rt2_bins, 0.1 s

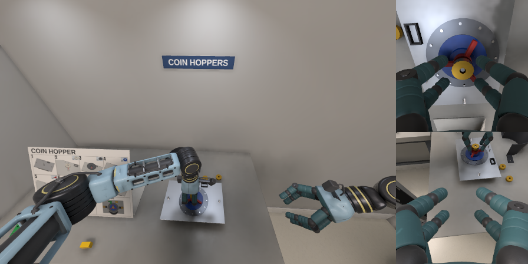R 286 -302 227, 20 76 -62, 97 -26 0, 38, tips 19 -27 131, 19 27 131, -19 27 131, -19 -27 131. L 423 -16 96, -1 -2 -100, -97 23 0, 36, tips 19 26 131, 19 -26 131, -19 -26 131, -19 26 131. Base. Camera 138 -11 663, 77 -8 -63, -11 -99 0

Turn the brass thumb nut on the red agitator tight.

0 128 128 128 128 128 128 169 128 128 128 128 128 128 128 128 128 128 128 128 129 133 128 131 128 128 176 128 127 128 128 130 128 128 130 128 128 127 128 128 128 128
